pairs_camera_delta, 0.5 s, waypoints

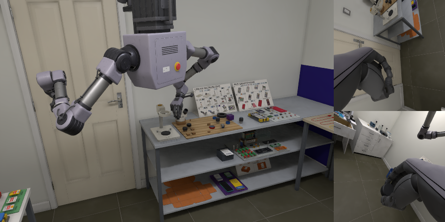R 82 36 1736, 0 100 9, -44 8 -90, 29, tips 15 25 124, 22 68 125, 5 69 125, -12 42 56, -28 40 51. L -612 10 1362, -38 87 32, -55 7 -84, 0, tips 15 -40 108, 21 -51 109, 5 -44 68, -12 -41 61, -27 -38 55. Base. Camera 1639, -5 -94 -33

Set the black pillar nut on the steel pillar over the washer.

R: position x=-46 y=-108 z=+127 rotation rx=+8.5 ry=+4.1 rz=-2.2 grip=-15 thumb thumb_x=+1 thumb_y=+17 thumb_z=-5 index index_x=-1 index_y=-8 index_z=-2 middle middle_x=+0 middle_y=-9 middle_z=-3 ring ring_x=+0 ring_y=+0 ring_z=+0 little little_x=+0 little_y=+0 little_z=+0 | L: position x=+0 y=+0 z=+0 thumb thumb_x=+1 thumb_y=-1 thumb_z=-1 index index_x=+0 index_y=+1 index_z=-1 middle middle_x=+0 middle_y=+0 middle_z=+1 ring ring_x=+0 ring_y=+0 ring_z=+1 little little_x=+0 little_y=+0 little_z=+0 | base forward=+0 left=+0 turn_left=+0.0
